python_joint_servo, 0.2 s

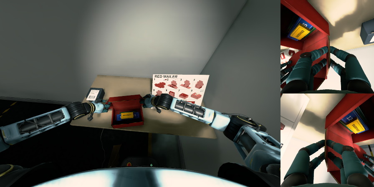R joints 44 39 -73 107 33 -47 -65, 499 -23 166, 50 46 -73, -72 69 -5, 0, tips 19 -9 130, 19 4 131, -19 6 131, -19 -7 131. L joints 26 74 -61 120 36 -31 -61, 467 231 165, 59 -33 -74, 54 84 5, 0, tips 19 9 130, 19 -3 129, -19 -6 130, -19 6 130. Torso joints 838. Base. Head 0 52. Camera 128 1 731, 61 0 -79, 0 -100 0
right.servo_j([0.760, 0.681, -1.282, 1.869, 0.570, -0.820, -1.135])
right.gripper.move(0.000)
right.move_thumb(0.019, -0.009, 0.130)
right.move_index(0.019, 0.004, 0.131)
right.move_middle(-0.019, 0.006, 0.131)
right.move_ring(-0.019, -0.007, 0.131)
left.servo_j([0.460, 1.295, -1.057, 2.096, 0.630, -0.541, -1.067])
left.gripper.move(0.000)
left.move_thumb(0.019, 0.009, 0.130)
left.move_index(0.019, -0.003, 0.129)
left.move_middle(-0.019, -0.006, 0.130)
left.move_ring(-0.019, 0.006, 0.130)
torso.move(0.838)
base.move(0.000, 0.000, 0.000)
head.move(0.001, 0.908)

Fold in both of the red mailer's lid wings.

right.servo_j([0.613, 0.554, -1.220, 1.915, 0.172, -1.056, -0.735])
right.move_thumb(0.019, 0.015, 0.116)
right.move_index(0.019, -0.031, 0.102)
right.move_middle(-0.019, -0.030, 0.103)
right.move_ring(-0.019, 0.029, 0.103)
left.servo_j([0.295, 1.168, -0.955, 2.191, 0.174, -0.831, -0.542])
left.move_thumb(0.019, -0.014, 0.117)
left.move_index(0.019, 0.028, 0.104)
left.move_middle(-0.019, 0.028, 0.104)
left.move_ring(-0.019, -0.028, 0.103)
